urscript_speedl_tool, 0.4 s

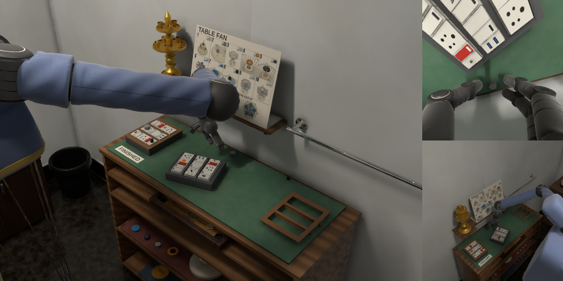R 12 1131 1643, 28 94 21, -44 -7 90, 41, tips 0 -33 176, 15 31 178, -15 31 178. Base. Camera 1238, -1 56 83, 100 1 0

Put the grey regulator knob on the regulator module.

speedl(in_tool([-0.087, 0.013, 0.110, -0.03, -0.40, 0.59]), a=5)
rq_move(185)
set_thumb([0.000, 0.000, 0.000])
set_index([0.000, 0.000, 0.000])
set_middle([0.000, 0.000, 0.000])
set_base([0.000, 0.000, 0.000])
